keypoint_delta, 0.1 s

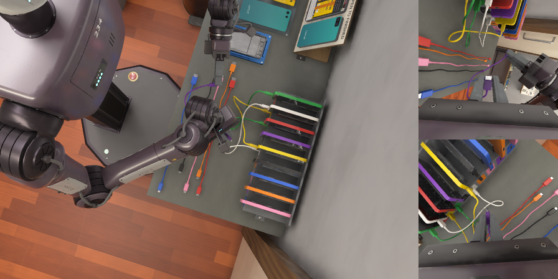R 46 1188 139, 33 93 -17, -81 19 -55, 7. L 21 1184 299, -5 45 -89, 6 -89 -45, 16. Base. Camera 1334, 0 99 10, 100 0 0

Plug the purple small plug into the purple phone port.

R521501504483507512500501512 L537497491443508515449480500 B500500500
